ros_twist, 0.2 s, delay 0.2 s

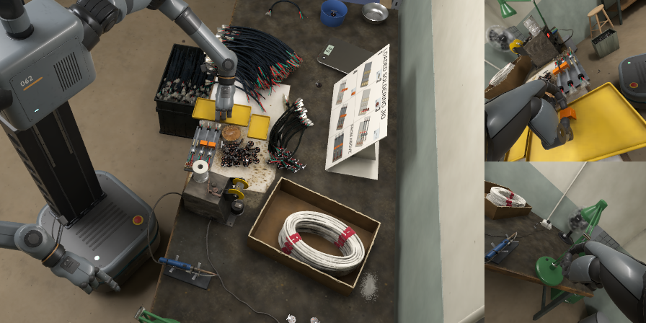R 519 -267 959, 27 5 -96, 94 19 27, 0, tips 35 77 94, 30 110 121, 6 40 64, -13 37 60. L 291 506 765, 0 0 -100, -63 77 0, 5, tips 17 -31 106, 25 -61 108, 6 -43 73, -13 -40 65. Base. Camera 1079 -409 2322, -32 44 -84, 76 64 4

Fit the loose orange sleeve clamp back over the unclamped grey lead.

right_twist: {linear: {x: 0.000, y: 0.000, z: 0.000}, angular: {x: 0.00, y: 0.00, z: 0.00}}
right_gripper: {position: 0.000}
right_thumb: {thumb_x: 0.000, thumb_y: 0.000, thumb_z: 0.000}
right_index: {index_x: 0.000, index_y: 0.000, index_z: 0.000}
right_middle: {middle_x: 0.000, middle_y: 0.000, middle_z: 0.000}
right_ring: {ring_x: 0.000, ring_y: 0.000, ring_z: 0.000}
left_twist: {linear: {x: 0.004, y: -0.022, z: 0.111}, angular: {x: 0.00, y: 0.00, z: 0.00}}
left_gripper: {position: 0.000}
left_thumb: {thumb_x: 0.000, thumb_y: 0.000, thumb_z: 0.000}
left_index: {index_x: 0.000, index_y: 0.005, index_z: 0.001}
left_middle: {middle_x: 0.000, middle_y: 0.000, middle_z: -0.005}
left_ring: {ring_x: 0.000, ring_y: 0.000, ring_z: -0.008}
cmd_vel: {linear: {x: 0.000, y: 0.000}, angular: {z: 0.00}}
